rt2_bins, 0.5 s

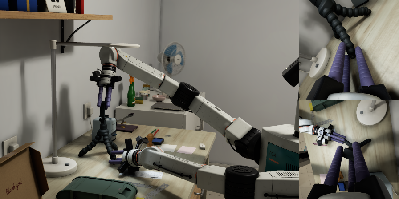R 573 -632 991, 29 40 -87, 95 -24 20, 31. L 566 -537 780, 23 -93 -28, -88 -8 -48, 31. Camera 1252 956 1372, -48 -85 -20, -87 49 3

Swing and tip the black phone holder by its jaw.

0 119 126 127 136 97 127 206 128 128 128 128 128 128 203
